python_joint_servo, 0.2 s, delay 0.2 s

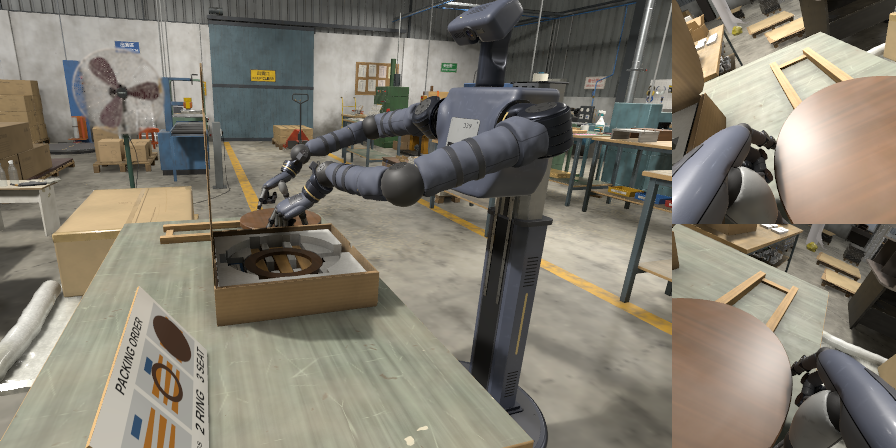R joints 39 79 -57 90 92 -33 11, 534 -445 34, 3 30 -95, 100 -4 2, 68, tips 10 -10 123, 13 103 124, 7 43 74, -10 40 66, -22 39 59. L joints 69 -6 -91 75 32 -66 96, 544 -207 34, 0 -30 -95, -100 2 -1, 75, tips 9 15 121, 13 -107 123, 6 -43 74, -10 -40 66, -21 -39 60. Torso joints 681. Base. Camera 804 960 428, -32 -90 -30, -94 33 3
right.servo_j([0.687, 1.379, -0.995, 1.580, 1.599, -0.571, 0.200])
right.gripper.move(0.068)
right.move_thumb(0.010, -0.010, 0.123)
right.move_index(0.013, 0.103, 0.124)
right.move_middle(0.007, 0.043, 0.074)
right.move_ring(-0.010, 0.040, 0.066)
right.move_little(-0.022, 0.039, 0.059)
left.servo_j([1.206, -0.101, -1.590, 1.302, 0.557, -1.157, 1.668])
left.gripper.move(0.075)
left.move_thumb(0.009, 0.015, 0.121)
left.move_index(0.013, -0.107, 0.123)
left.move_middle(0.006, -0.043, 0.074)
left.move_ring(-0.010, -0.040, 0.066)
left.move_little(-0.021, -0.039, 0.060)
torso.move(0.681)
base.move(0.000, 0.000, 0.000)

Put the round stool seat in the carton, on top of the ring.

right.servo_j([0.747, 1.405, -0.961, 1.682, 1.522, -0.661, 0.336])
right.gripper.move(0.053)
right.move_thumb(0.023, -0.007, 0.125)
right.move_index(0.019, 0.100, 0.126)
right.move_ring(-0.010, 0.040, 0.065)
right.move_little(-0.021, 0.039, 0.059)
left.servo_j([1.261, -0.074, -1.528, 1.380, 0.607, -1.229, 1.640])
left.gripper.move(0.060)
left.move_thumb(0.026, 0.008, 0.125)
left.move_index(0.018, -0.104, 0.125)
left.move_ring(-0.010, -0.041, 0.067)
left.move_little(-0.021, -0.039, 0.059)
